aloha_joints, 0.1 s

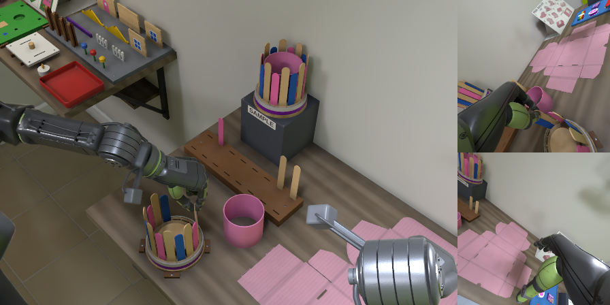R joints 91 66 -52 111 -101 98 -140, 452 -318 399, 0 0 -100, 100 0 0, 96, tips 15 -12 123, 21 106 124, 4 106 125, -13 107 122, -28 104 102. L joints 67 53 -76 118 54 -53 32, 474 117 156, 10 -7 -99, -78 61 -12, 0, tips 15 -40 124, 17 -52 126, 7 -45 62, -10 -43 56, -22 -41 51. Torso joints 427. Base. Camera 72 -393 1015, 48 49 -73, 71 -70 0
[1.168, 0.919, -1.324, 2.058, 0.944, -0.933, 0.556, 0.00, 0.015, -0.040, 0.124, 0.017, -0.052, 0.126, 0.007, -0.045, 0.062, -0.010, -0.043, 0.056, -0.022, -0.041, 0.051, 1.587, 1.156, -0.916, 1.942, -1.771, 1.719, -2.451, 1.00, 0.015, -0.012, 0.123, 0.021, 0.106, 0.124, 0.004, 0.106, 0.125, -0.013, 0.107, 0.122, -0.028, 0.104, 0.102, 0.427, 0.000, 0.000, 0.000]

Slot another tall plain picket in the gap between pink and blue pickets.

[1.164, 0.895, -1.334, 2.039, 0.932, -0.953, 0.561, 0.00, 0.017, -0.050, 0.121, 0.018, -0.042, 0.122, 0.007, -0.045, 0.062, -0.011, -0.043, 0.056, -0.021, -0.041, 0.051, 1.587, 1.155, -0.916, 1.942, -1.771, 1.720, -2.450, 1.00, 0.015, -0.012, 0.123, 0.021, 0.106, 0.124, 0.004, 0.106, 0.125, -0.013, 0.107, 0.122, -0.028, 0.104, 0.102, 0.427, 0.000, 0.000, 0.000]
